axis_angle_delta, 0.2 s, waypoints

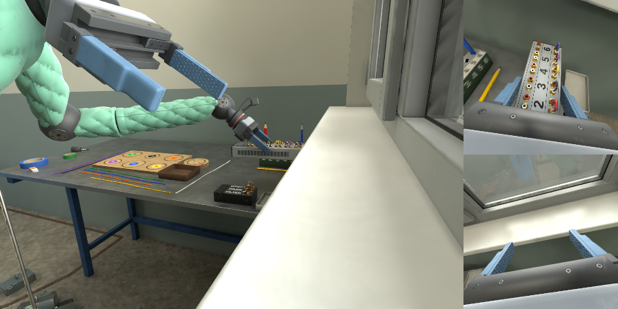R 497 118 360, 83 -9 -56, -10 -99 0, 110. L 471 764 142, 77 0 -64, 0 -100 0, 75. Camera 614 -127 367, -28 92 -27, 96 28 -4

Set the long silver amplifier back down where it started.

right position: 0.0 0.0 0.0
left position: 0.6 0.1 -4.8; rotation: -0.05 0.07 1.00 0.9; gripper: 6.5
